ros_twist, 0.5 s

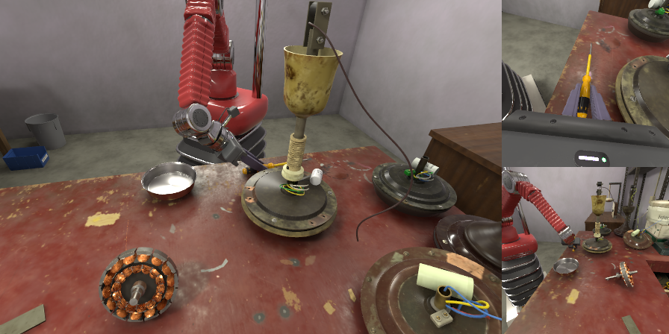R 420 437 18, -57 47 -67, 63 77 0, 23. Camera 1030 728 479, -73 -39 -57, -50 87 4

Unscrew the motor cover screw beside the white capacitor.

twist: {linear: {x: 0.001, y: -0.001, z: 0.027}, angular: {x: 0.00, y: 0.00, z: 0.00}}
gripper: {position: 0.036}
